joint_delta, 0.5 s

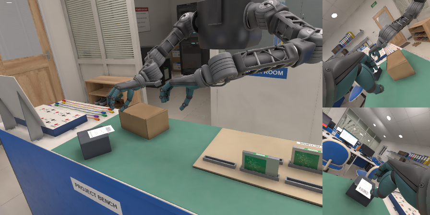R joints 54 12 -67 74 -14 -66 78, 729 -37 158, 53 -10 -84, 83 -14 54, 29, tips 15 25 124, 24 69 125, 6 69 125, -10 40 66. L joints 56 53 -61 83 125 -49 -68, 611 194 193, 18 -40 -90, -30 85 -44, 51, tips 15 -14 125, 21 -79 126, 4 -80 126, -13 -80 121. Torso joints 382. Base. Camera 1102 745 465, -57 -74 -36, -76 64 -10

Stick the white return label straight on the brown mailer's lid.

R489477485461404487580501t500500500i500500500m500500500r500500500 L605437455402470311594501t500500500i500500500m500500500r500500500 B500500500
